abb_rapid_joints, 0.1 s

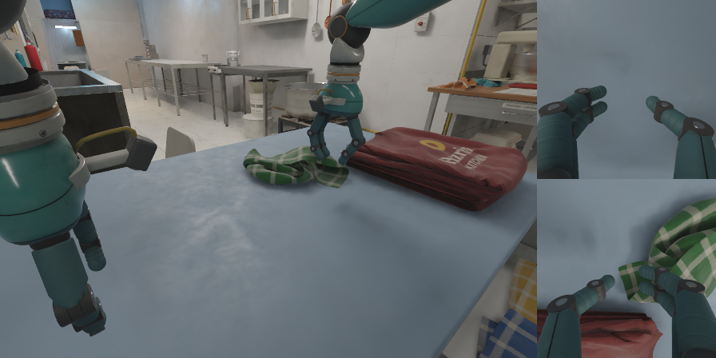R joints 84 72 -99 65 109 -66 -1, 518 -484 879, 2 -1 -100, 99 13 2, 30, tips 0 -24 145, 12 23 146, -12 24 146. L joints 68 19 -56 95 58 -102 77, 419 -28 884, 10 -3 -99, -99 1 -10, 50, tips 0 34 145, 12 -33 146, -12 -33 147. Torso joints 488. Base. Head -37 26. Camera 181 -56 1077, 72 -54 -43, -60 -80 0
T_ROB_R: MoveAbsJ [84.0,72.1,-99.1,65.3,109.0,-65.8,-1.5], vmax, fine, tool0;
T_ROB_R: g_MoveTo 30.4;
T_ROB_R: Set_thumb [0.0,-23.8,144.6];
T_ROB_R: Set_index [11.5,23.5,146.1];
T_ROB_R: Set_middle [-11.5,24.0,146.0];
T_ROB_L: MoveAbsJ [67.9,19.4,-55.5,95.2,58.0,-102.0,77.0], vmax, fine, tool0;
T_ROB_L: g_MoveTo 50.1;
T_ROB_L: Set_thumb [0.0,34.1,145.4];
T_ROB_L: Set_index [11.5,-33.2,146.4];
T_ROB_L: Set_middle [-11.5,-33.0,147.0];
Set_torso [487.8];
Set_base [0.0,0.0,0.0];
Set_head [-37.2,25.8];

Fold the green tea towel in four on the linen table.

T_ROB_R: MoveAbsJ [83.0,71.3,-99.2,63.3,109.8,-65.7,4.5], vmax, fine, tool0;
T_ROB_R: g_MoveTo 26.4;
T_ROB_R: Set_thumb [0.0,-22.8,145.6];
T_ROB_R: Set_index [11.5,21.4,147.1];
T_ROB_R: Set_middle [-11.5,22.0,147.0];
T_ROB_L: MoveAbsJ [67.9,19.4,-55.5,95.1,58.1,-102.0,76.9], vmax, fine, tool0;
T_ROB_L: g_MoveTo 49.7;
T_ROB_L: Set_thumb [0.0,33.8,145.4];
T_ROB_L: Set_index [11.5,-32.9,146.3];
T_ROB_L: Set_middle [-11.5,-33.4,146.8];
Set_base [-0.2,0.0,0.0];
